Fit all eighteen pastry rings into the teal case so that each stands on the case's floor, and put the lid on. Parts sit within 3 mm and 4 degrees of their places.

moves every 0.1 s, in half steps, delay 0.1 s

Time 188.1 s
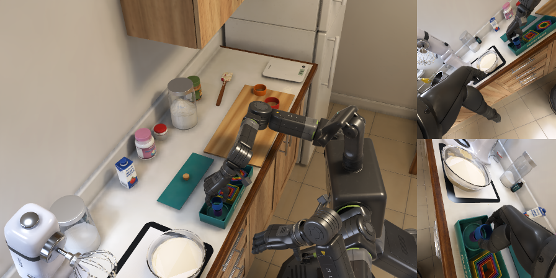C544 R488813494500600500406500465023t515520624i514571625m507545563r490542556l478542551e533780577 L533763410500600500591500457096t515512623i521394624m504394625r487393622l472396602e579778364

hold
hold
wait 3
R504498505
R504498507
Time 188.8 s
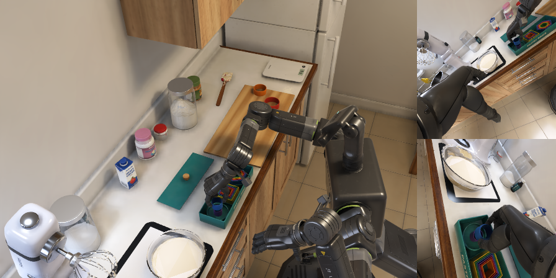C544 R488813494500600500406500465023t515520624i514571625m507545563r490542556l478542551e533780578 L533763410500600500591500458096t515512623i521394624m504394625r487393622l472396602e579778364

hold
R503496503
hold
hold
hold
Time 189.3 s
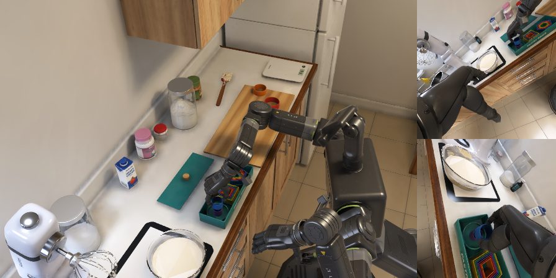C544 R488813494500600500406500465023t515520624i514571625m507545563r490542556l478542551e533780578 L533763410500600500591500457096t515512623i521394624m504394625r487393622l472396602e579778364

R503502500501500504500
R503504500499500508500
R504508499499500508500
R503508500
R501510502t500515497i503484496r500501499
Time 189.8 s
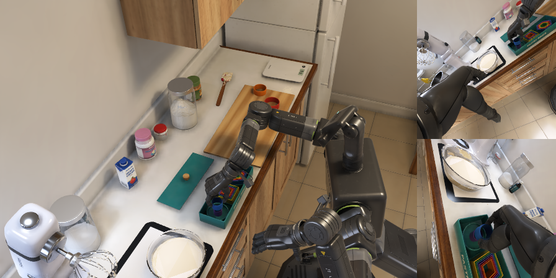C544 R488815494495600500406496466023t515520624i514571625m507545563r490542556l478542551e533781578 L533763410500600500591500458096t515512623i521394624m504394625r487393622l472396602e579778364

R501510502
R501510502
R503510503
R504510502
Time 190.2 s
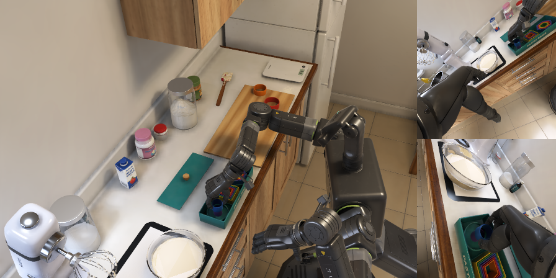C544 R488818494495600500406496465023t514520624i515571625m507545563r490543556l478542551e533783579 L533763410500600500591500458096t515512623i521394624m504394625r487393622l472396602e579778364

R503510503
R501510502
R501510502
R501510502
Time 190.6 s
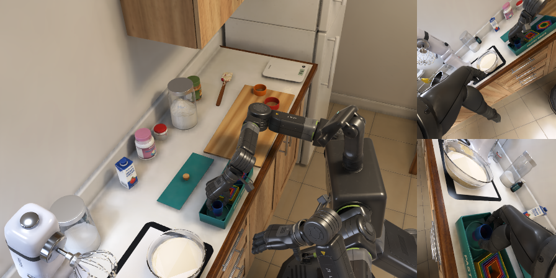C544 R488820494495600500406496466023t514520624i515571625m507545563r490543556l478542551e533784579 L533763410500600500591500458096t515512623i521394624m504394625r487393622l472396602e579778364

R501510502
R501510502
R501510502
R501510502t502515497
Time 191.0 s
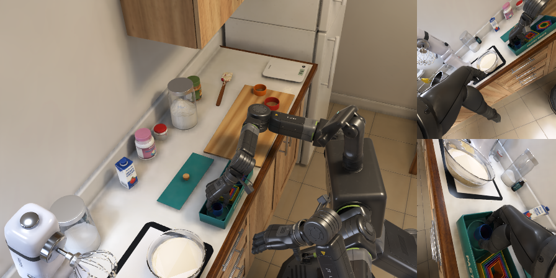C544 R488822494495600500406496466023t514520624i515571625m507545563r490543556l478542551e533786579 L533763410500600500591500458096t515512623i521394624m504394625r487393622l472396602e579778364

R503508503
R504508502
R504510502
R501510502
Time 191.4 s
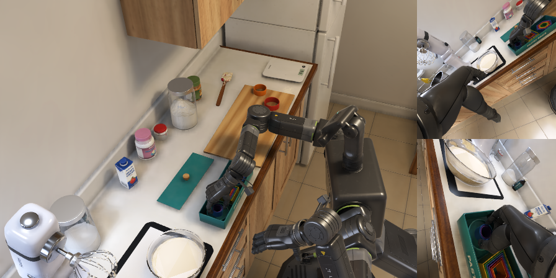C544 R488825494495600500406496465023t514520624i515571625m507545563r490543556l478542551e533787579 L533763410500600500591500458096t515512623i521394624m504394625r487393622l472396602e579778364

hold
R501496502
hold
Rt503515497i501485496
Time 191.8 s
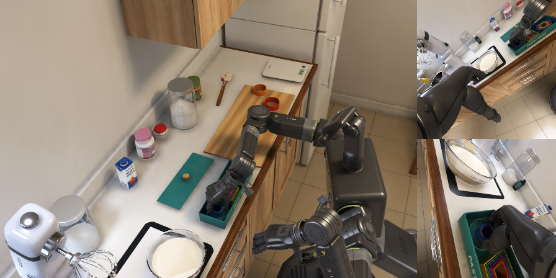C544 R488825494496600500406496465023t514520624i515571625m507545563r490543556l478542551e533787579 L533763410500600500591500458096t515512623i521394624m504394625r487393622l472396602e579778364

hold
R504498502
hold
Rt501508499i502493499
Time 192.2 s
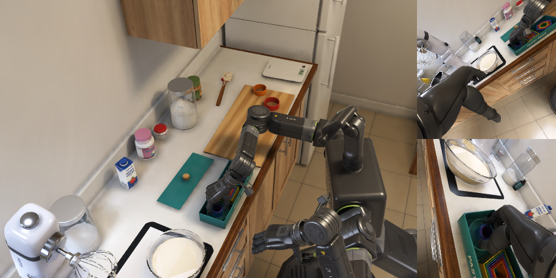C544 R488825494495600500406496465023t515519624i514570625m507545563r490543556l478542551e533787579 L533763410500600500591500458096t515512623i521394624m504394625r487393622l472396602e579778364

Rt499500500i501500500
Rt499499500i500501500
Rt500498500i500501500
Rt500498500i499501500
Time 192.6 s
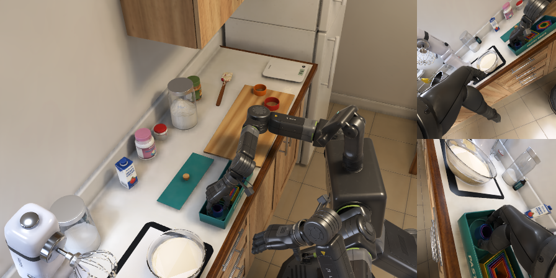C544 R488825493495600500406496465026t515518624i515573625m507545563r490543556l478542551e533787579 L533763410500600500591500458096t515512623i521394624m504394625r487393622l472396602e579778364

Rt500497500i500502500
Rt500492500i500510500m500499504r500499504l500499501
Rt500490500i500513500m500499507l501498505
Rt500493500m500498507r500498507l500499504
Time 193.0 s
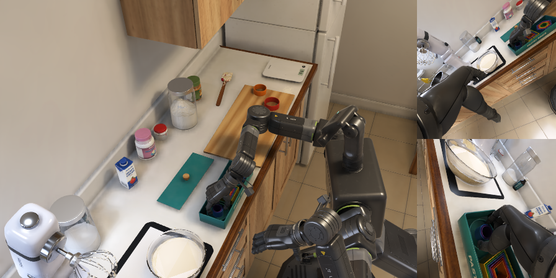C544 R488825493495600500406496465034t515512624i515579626m507544565r490542558l478541552e533787579 L533763410500600500591500458096t515512623i521394624m504394625r487393622l472396602e579778364

Ri500505500m500500506l500499503
Rt501495500m500500504r500501503l500500502
Rt501495500m500501503r500500502
Rt501494500r500500502l501500502
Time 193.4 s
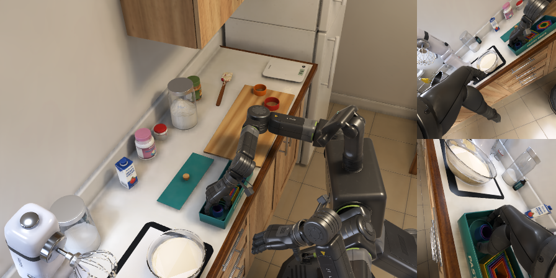C544 R488825493495600500406496466039t515511624i514586626m507543573r490541563l478540556e533787579 L533763410500600500591500458096t515512623i521394624m504394625r487393622l472396602e579778364

hold
R504494502t501493500r500500502l500500502
R504488502t501492500r500499501
R503472503t500495500
R501448502t500502500
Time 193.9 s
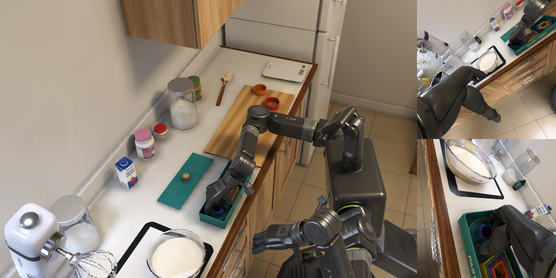C544 R488823494495600500406496465046t516503625i515586626m507544574r490540566l478540559e533786579 L533763410500600500591500457096t515512623i521394624m504394625r487393622l472396602e579778364

R503432510l501499501
R511426525t500503500
R520438554
R530460585e534484574
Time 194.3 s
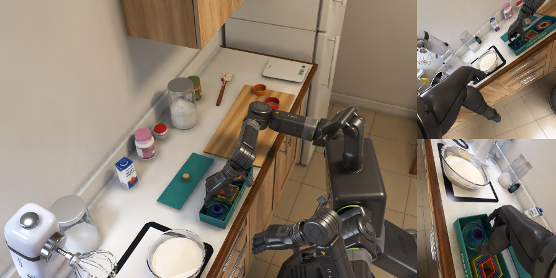C544 R489811497495600500406496465043t516506625i515586626m507544574r490540566l479539560e535780583 L533763410500600500591500458096t515512623i521394624m504394625r487393622l472396602e579778364

R537482608e548496596
R542492620500500497500
R545496623
R545498623
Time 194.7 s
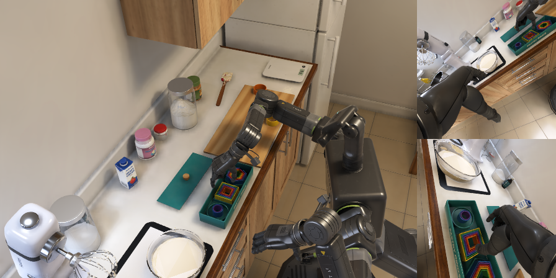C544 R497807519496600500406496466043t515507625i515586626m507544574r490540566l479539560e547781603 L533763410500600500590500457096t515512623i521394624m504394625r487393622l472396602e579778364

R543498621
R545500623e598518590
R546500624500500497500e606516580
R545498623e611518571
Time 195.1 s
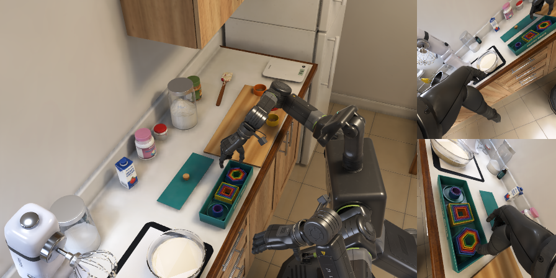C544 R507807546496600500406496466043t515507625i515586626m507544574r490540566l479539560e566785621 L533763410500600500591500458096t515512623i521394624m504394625r487393622l472396602e579778364

R543498624500500497500e613518558
R542500622e620514550
R543500621500498497500
R543498624
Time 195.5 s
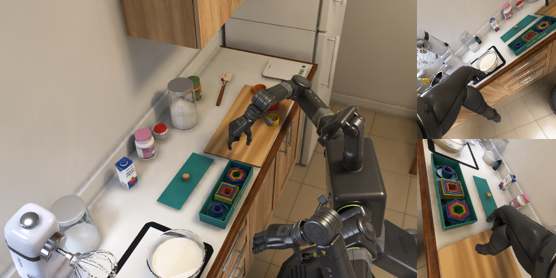C544 R514807569497600500406497465043t515507625i515586626m507544574r490540566l479539560e591788632 L533763410500600500591500458096t515512623i521394624m504394625r487393622l472396602e579778364

R542498620
R542500622
R542500620500500497500
R542498622
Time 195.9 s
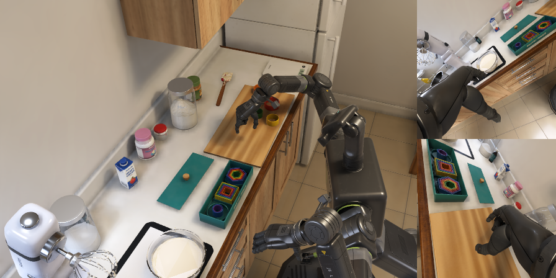C544 R523807593498600500406498465043t515507625i515586626m507544574r490540566l479539560e612790635 L533763410500600500591500458096t515512623i521394624m504394625r487393622l472396602e579778364

R540500621
R540502621
R539508616
R538518609502500499500e537506494
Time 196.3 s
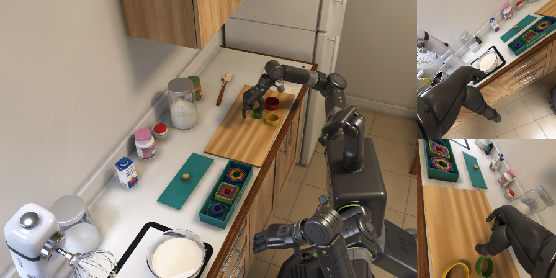C544 R533808622499600499406498465043t515507625i515586626m507544574r490540566l479539560e626791633 L534762410500600500591500458096t515512623i521394624m504394625r487393622l472396602e579778364

R530528587
R521532561
R509530532
R502518511
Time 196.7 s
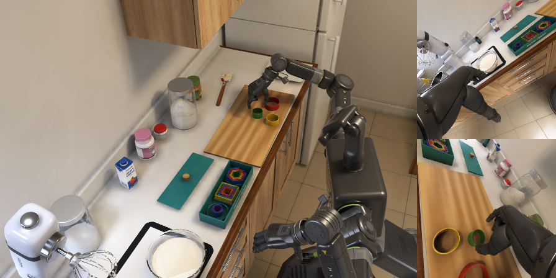C544 R538814635499600500406499465043t515507625i515586626m507544574r490540566l479539560e631792632 L534762410500600500591500457096t515512623i521394624m504394625r487393622l472396602e579778364

R498508501
R499502498
hold
hold
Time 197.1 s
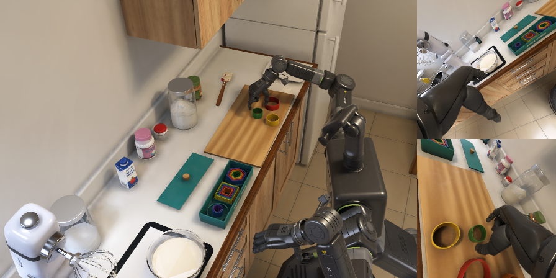C544 R538815636499600500406499465043t515507625i515586626m507544574r490540566l479539560e631792632 L534762410500600500591500458096t515512623i521394624m504394625r487393622l472396602e579778364

hold
hold
R496498495
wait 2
R497500500
hold
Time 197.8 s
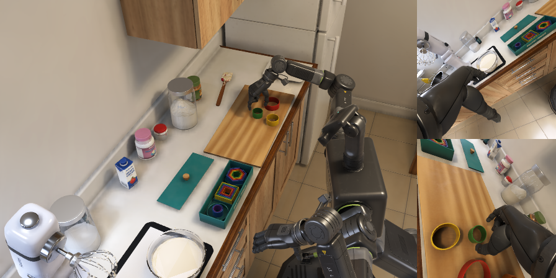C544 R538815635499600500406499465043t515507625i515586626m507544574r490540566l479539560e631792632 L534762410500600500591500458096t515512623i521394624m504394625r487393622l472396602e579778364

hold
R500506500499500498500
R500512500
R500522500502502499500
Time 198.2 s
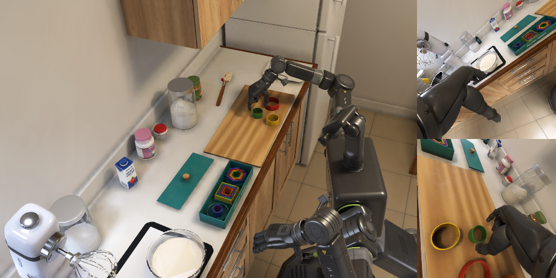C544 R538817635500600499406500465043t515507625i515586626m507544574r490540566l479539560e631792632 L534762410500600500591500457096t515512623i521394624m504394625r487393622l472396602e579778364

R500526500502502499500
R500528500
R500524500
R499518498
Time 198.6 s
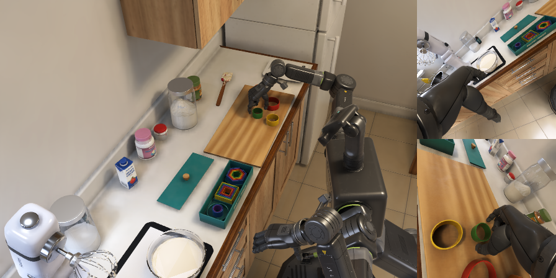C544 R538823636500600500406500466043t515507625i515586626m507544574r490540566l479539560e632791632 L534762410500600500591500458096t515512623i521394624m504394625r487393622l472396602e579778364

R499512498
hold
R500500500
hold
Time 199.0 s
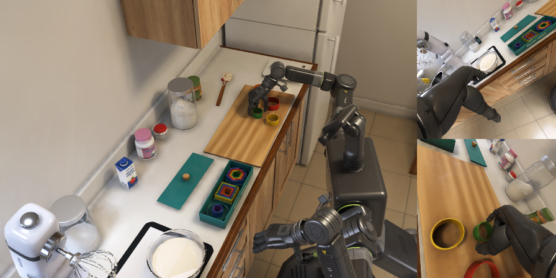C544 R538824636500600500406500466043t515507625i515586626m507544574r490540566l479539560e633791632 L534762410500600500591500458096t515512623i521394624m504394625r487393622l472396602e579778364

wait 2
Rt500505500i501495500
Rt500510500i501490500
Rt499511500i500489500
Rt500510500i500495500
Rt500498500i500499500
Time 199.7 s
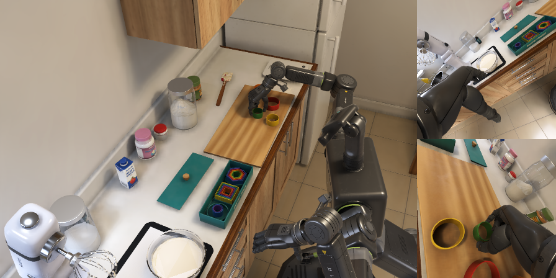C544 R538824636500600500406500466031t515515625i515578626m507544574r490540566l479539560e633791632 L534762410500600500591500458096t515512623i521394624m504394625r487393622l472396602e579778364

Rt501502499i501494499l500500499
Rt501507499i501487498m500500497r500500497l500500498
Rt500514498i501485497l501500497
R499496498t500514498i501488498m500500497r500500497
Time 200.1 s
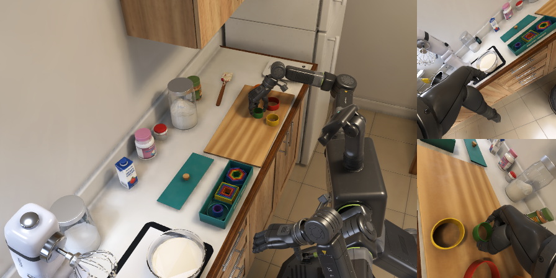C544 R538824636500600500406500466030t515514624i515575625m507544571r490540563l479539557e633791632 L534762410500600500591500458096t515512623i521394624m504394625r487393622l472396602e579778364

R499490498t500517498i501486498m500500497r500500497l501501497
R499472498t501516498m500500497r500500497
R497450500m500500497r500500497l500500498
R496436493i502485497m500500497r500500497l500500498
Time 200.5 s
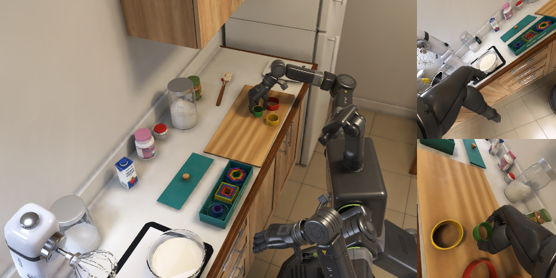C544 R538819636500600500406500466029t515516624i514575625m507544568r490540561l479540555e632791632 L534762410500600500591500458096t515512623i521394624m504394625r487393622l472396602e579778364

R492432478
R482442452m500500497r500501498l500501498
R472464421
R463484395
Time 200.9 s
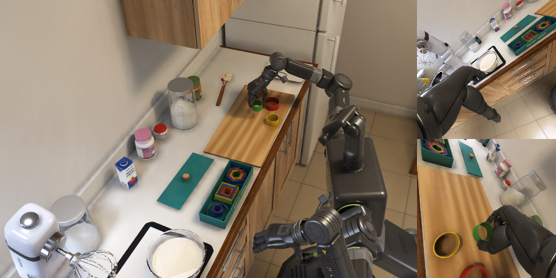C544 R535807627500600500406500466029t515515624i515575625m507544565r490540558l479540552e626791633 L534762410500600500591500458096t515512623i521394624m504394625r487393622l472396602e579778364

R457496382m500501498r500501499l500501499
R457498379
R457498379
R457500379r499501499l500501499
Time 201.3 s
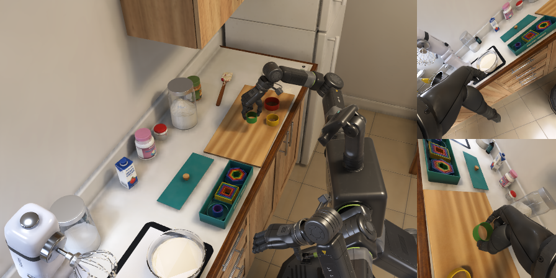C544 R525807599501600500406501466029t515515624i515575625m507545563r490541557l478541552e614790635 L534763410500600500591500458096t515512623i521394624m504394625r487393622l472396602e579778364

R457500376
R458500378e401492492
R457500376t500515498r500502499e393486483
R457498379e388486474
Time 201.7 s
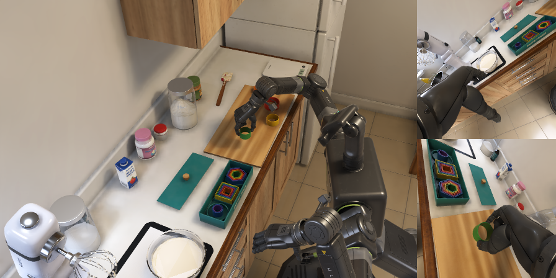C544 R517807577501600500406501466029t515515624i515575625m507545563r490542556l478542551e594789633 L533763410500600500591500458096t515512623i521394624m504394625r487393622l472396602e579778364

R457498379e385484464
R458498378
R458498378
R460500379
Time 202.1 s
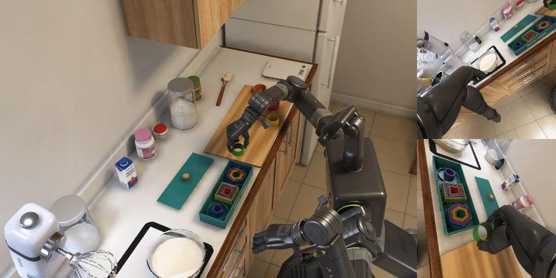C544 R507807548501600500406501466029t515515624i515575625m507545563r490543556l478542551e569786623 L533763410500600500591500458096t515512623i521394624m504394625r487393622l472396602e579778364

R458498380
R458498380e406480418
R460498379e412476407
R461498381e424478405
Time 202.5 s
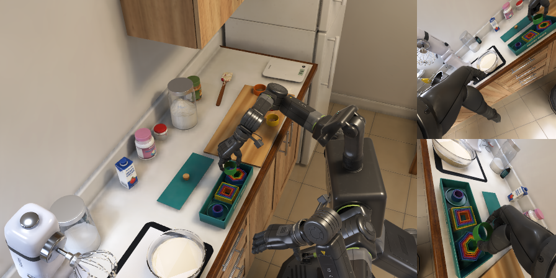C544 R499807527501600500406501466029t515515624i515575625m507545563r490543556l478542551e549782606 L533763410500600500591500458096t515512623i521394624m504394625r487393622l472396602e579778364

R460498379
R461504384
R463512392
R471520414
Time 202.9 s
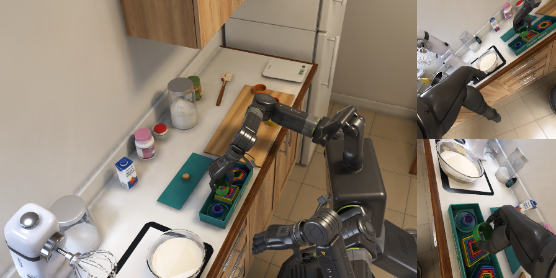C544 R491808502501600501406501466029t515515624i515575625m507545563r490543556l478542551e536779584 L533763410500600500591500458096t515512623i521394624m504394625r487393622l472396602e579778364

R482526445
R489526472
R496518493
R500506500
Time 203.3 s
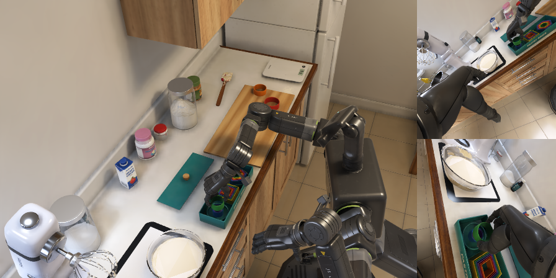C544 R488814494501600500406501466029t515515624i515575625m507545563r490543556l478542551e533782577 L533763410500600500591500457096t515512623i521394624m504394625r487393622l472396602e579778364

R503500503498498501500
hold
hold
hold
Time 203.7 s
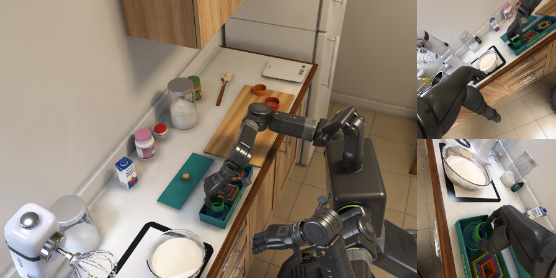C544 R488814494500600500406500465029t515515624i515575625m507545563r490543556l478542551e533782577 L533763410500600500591500458096t515512623i521394624m504394625r487393622l472396602e579778364

hold
hold
R505498503
hold
R504498505
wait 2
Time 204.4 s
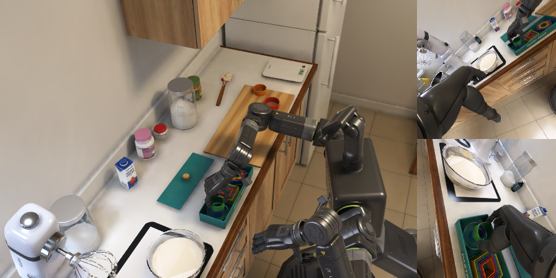C544 R488814494500600500406500465029t515515624i515575625m507545563r490543556l478542551e533782578 L533763410500600500591500458096t515512623i521394624m504394625r487393622l472396602e579778364

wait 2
R500502500
R500506500501502502500
R501510502
R501510502
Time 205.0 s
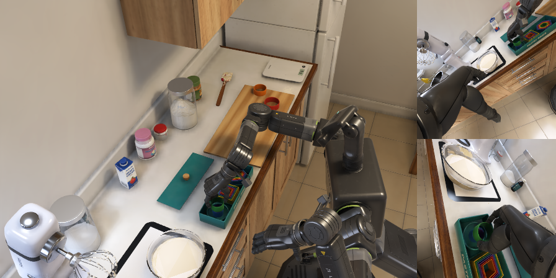C544 R488816494500600501406500466029t515515624i515575625m507545563r490543556l478542551e533783577 L533763410500600500591500458096t515512623i521394624m504394625r487393622l472396602e579778364

R503510503e500500500
R503510503e500500500
R503508503e500500500
R501510502
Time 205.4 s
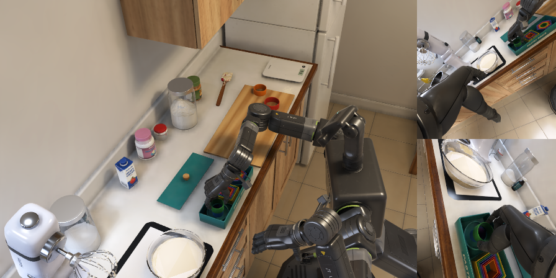C544 R488818494500600501406500466029t515515624i515575625m507545563r490543556l478542551e533783578 L533763410500600500591500458096t515512623i521394624m504394625r487393622l472396602e579778364

R503510500
R503510500
R503510503
R503510503
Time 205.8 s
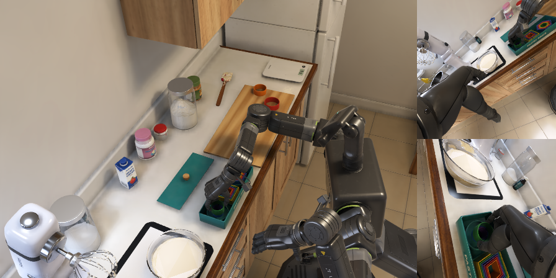C544 R488820494500600500406500466029t515515624i515575625m507545563r490543556l478542551e533784578 L533763410500600500591500458096t515512623i521394624m504394625r487393622l472396602e579778364

R503510503
R501510502
R501510502
R501510502
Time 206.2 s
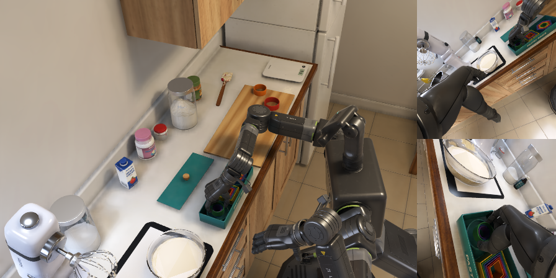C544 R488823494500600500406500466029t515515624i515575625m507545563r490543556l478542551e533786578 L533763410500600500591500457096t515512623i521394624m504394625r487393622l472396602e579778364

R501510502
R503506503
hold
hold
